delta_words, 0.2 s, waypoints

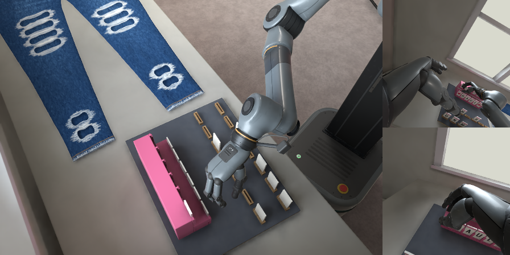R 60 767 255, 7 90 -43, -88 -15 -45, 22, tips 17 27 124, 25 66 125, 6 66 124, -13 40 66. L 392 548 209, -78 47 43, 48 0 88, 96, tips 17 13 122, 29 -106 124, 6 -107 125, -18 -107 121. Camera 946, -3 86 51, 100 4 0

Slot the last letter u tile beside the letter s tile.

R right 90 down 32 away 17 ccw 2 open 1t500499499i500501500m500501500r500500500 L right 0
